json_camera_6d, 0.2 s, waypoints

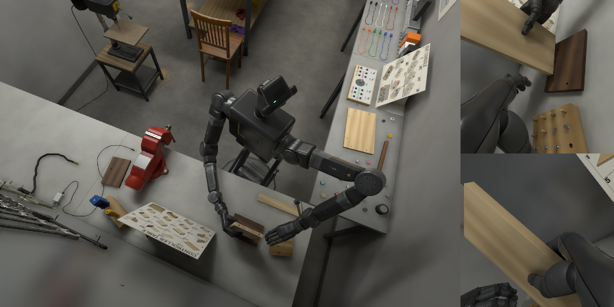R 56 382 1174, 91 36 -19, -40 72 -57, 8, tips 15 39 124, 18 64 125, 5 62 125, -11 57 119, -27 59 109. L 258 422 1213, -4 62 78, 97 -17 19, 96, tips 15 30 112, 21 -124 112, 4 -124 113, -13 -125 109, -29 -121 89. Base. Camera 1380, -1 -41 -91
{"right": {"position": [0.056, 0.382, 1.174], "rotation": [0.068, -0.596, -0.800, -0.400, 0.719, -0.569], "gripper": 0.008, "thumb": [0.015, 0.039, 0.124], "index": [0.018, 0.064, 0.125], "middle": [0.005, 0.062, 0.125], "ring": [-0.011, 0.057, 0.119], "little": [-0.027, 0.059, 0.109]}, "left": {"position": [0.258, 0.422, 1.213], "rotation": [-0.252, -0.765, 0.592, 0.967, -0.172, 0.189], "gripper": 0.096, "thumb": [0.015, 0.030, 0.112], "index": [0.021, -0.124, 0.112], "middle": [0.004, -0.124, 0.113], "ring": [-0.013, -0.125, 0.109], "little": [-0.029, -0.121, 0.089]}, "base": [0.000, 0.000, 0.000]}

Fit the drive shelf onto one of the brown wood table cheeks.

{"right": {"position": [0.055, 0.386, 1.174], "rotation": [-0.004, -0.635, -0.772, -0.435, 0.697, -0.570], "gripper": 0.000, "thumb": [0.017, 0.078, 0.101], "index": [0.020, 0.036, 0.112], "middle": [0.005, 0.054, 0.122], "ring": [-0.011, 0.051, 0.116], "little": [-0.027, 0.059, 0.109]}, "left": {"position": [0.259, 0.422, 1.213], "rotation": [-0.252, -0.765, 0.592, 0.967, -0.172, 0.190], "gripper": 0.096, "thumb": [0.015, 0.030, 0.112], "index": [0.021, -0.123, 0.112], "middle": [0.004, -0.124, 0.113], "ring": [-0.012, -0.125, 0.109], "little": [-0.029, -0.121, 0.088]}, "base": [0.000, 0.000, 0.000]}
